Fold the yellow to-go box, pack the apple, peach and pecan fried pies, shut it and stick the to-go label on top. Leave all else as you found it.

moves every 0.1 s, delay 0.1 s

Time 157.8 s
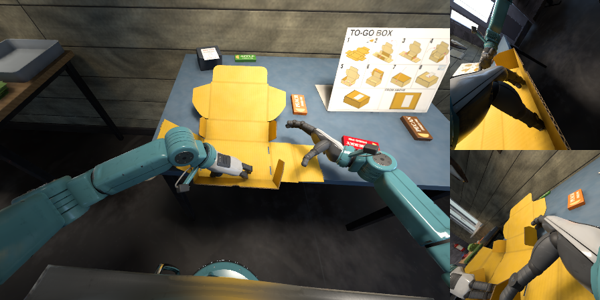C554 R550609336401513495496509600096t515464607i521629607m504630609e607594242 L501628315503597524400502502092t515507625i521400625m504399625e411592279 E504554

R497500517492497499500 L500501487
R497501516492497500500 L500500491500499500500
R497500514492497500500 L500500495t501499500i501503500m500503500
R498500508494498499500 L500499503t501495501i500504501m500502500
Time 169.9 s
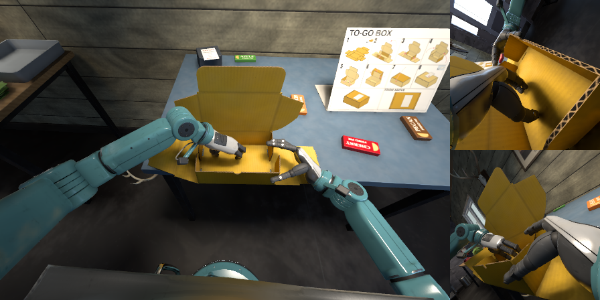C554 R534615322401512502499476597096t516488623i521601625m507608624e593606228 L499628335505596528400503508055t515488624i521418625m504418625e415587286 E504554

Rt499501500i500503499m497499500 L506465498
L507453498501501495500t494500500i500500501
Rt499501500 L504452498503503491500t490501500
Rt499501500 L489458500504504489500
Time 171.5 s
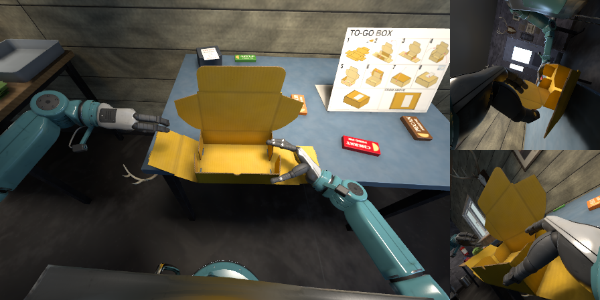C554 R534615322401512502499477597096t516485622i521606624m507609624e593606228 L447596334562568538422552534056t515489624i521417626m504418625e382580261 E504554

L460536500503504491500e508509502
L473543501502503494500
L487546501
L507540500
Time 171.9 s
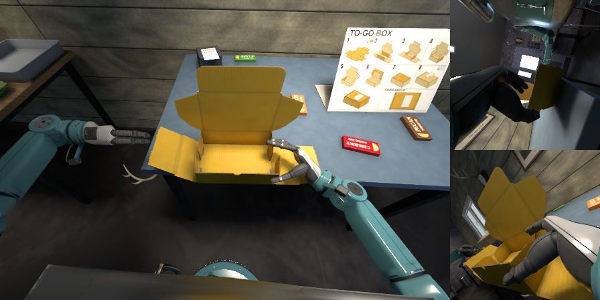C554 R534616322401512502499477597096t516485622i521606624m507609624e593606228 L433610334572558538431560541056t515489624i521417626m504418625e385584260 E504554

L523528499
L522516499
hold
hold
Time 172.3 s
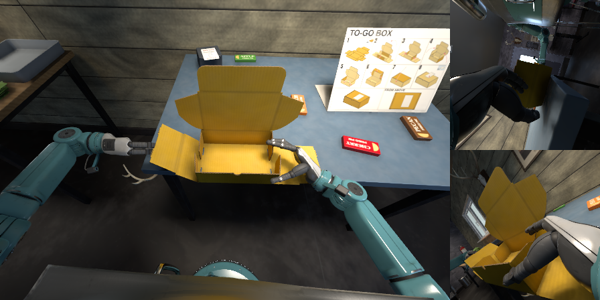C554 R534616322401512502499477597096t516485622i521606624m507610624e593606228 L439620334572559537430559540056t515489624i521417626m504418625e391590261 E504554

hold
L515485506495500500500
L530471511491500500500e500495510
L534472512490500500500
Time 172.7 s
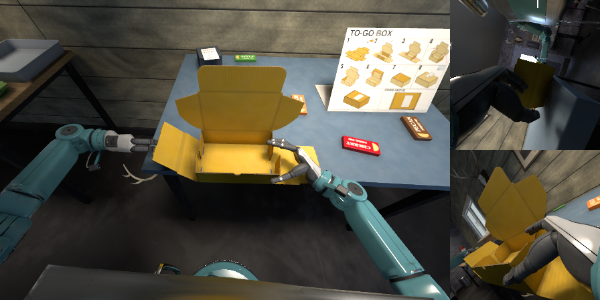C554 R534616322401512502500477597096t516485622i521606624m507610623e593606228 L444615336572560535430561538056t515489624i521417626m504418625e391589262 E504554

L529481509489500500500
R500502501 L527487509489500500500
L528491509489500500500m500499500
L529494509490500500500
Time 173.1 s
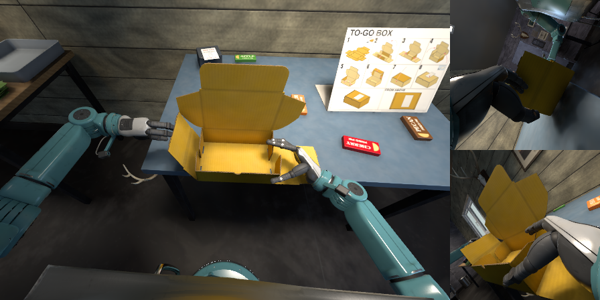C554 R534615322401512503500477597096t516485622i521606624m507610623e593606228 L456608339571566525430566527055t515489624i521417626m504419625e394588268 E504554

L530497508490500501500
L530501505494500501500m500497500
L531503502498500500500
L529507500e511504504
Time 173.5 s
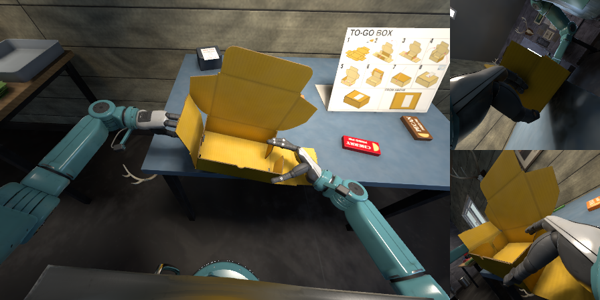C554 R534615322401512503500476597096t515485622i521606624m508611623e593606228 L468607342571568517430568520055t515489624i521418626m504419625e399588274 E504554

L526509499m500496500
L523513498i501496500
L519514498i501495500
L511509499m500499501
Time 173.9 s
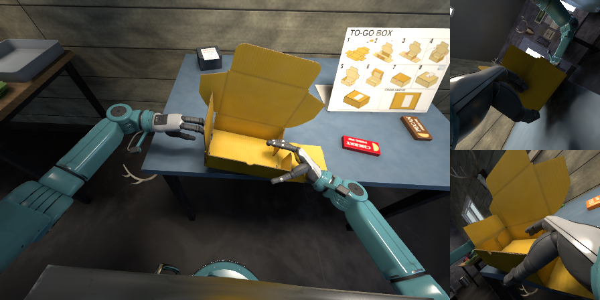C554 R534616322401512502500477597096t515485622i521606624m505608624e593606228 L478610342572568517430569520055t515489624i521420625m504416625e404590275 E504554

Lm500500501
Li500494500
Li500493500
Li501492500
L497501499
